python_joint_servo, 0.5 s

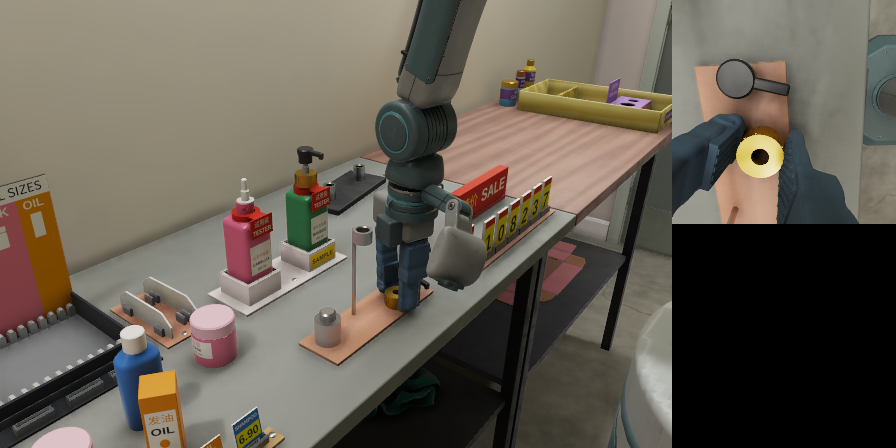R joints 10 43 120 -1 17 -81, 484 -78 20, 0 0 -100, -95 31 -1, 32. Torso joints 268. Camera 79 508 474, 61 -66 -43, -74 -67 -1
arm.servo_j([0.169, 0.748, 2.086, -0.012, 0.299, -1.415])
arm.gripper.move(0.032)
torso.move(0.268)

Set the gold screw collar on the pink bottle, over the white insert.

arm.servo_j([0.168, 0.590, 2.106, -0.008, 0.437, -1.418])
arm.gripper.move(0.020)
